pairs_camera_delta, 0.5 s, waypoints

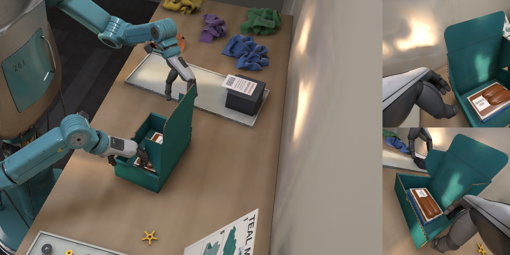R -186 101 1188, -1 55 83, 100 -4 3, 65, tips 15 7 124, 21 87 125, 4 86 125. L -45 -90 1305, -24 90 36, -91 -34 23, 37, tips 16 -20 125, 22 -70 125, 4 -72 125. Base. Camera 1883, 7 -69 -72

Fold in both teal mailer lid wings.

R: position x=-35 y=-1 z=-84 rotation rx=+2.6 ry=+1.0 rz=-1.3 grip=-1 thumb thumb_x=+0 thumb_y=+1 thumb_z=+0 index index_x=+0 index_y=-1 index_z=+0 middle middle_x=+0 middle_y=+0 middle_z=+1 | L: position x=-17 y=-67 z=-60 rotation rx=+11.0 ry=+7.8 rz=-7.5 grip=-14 thumb thumb_x=+0 thumb_y=-11 thumb_z=-1 index index_x=-1 index_y=+7 index_z=+0 middle middle_x=+0 middle_y=+9 middle_z=+0
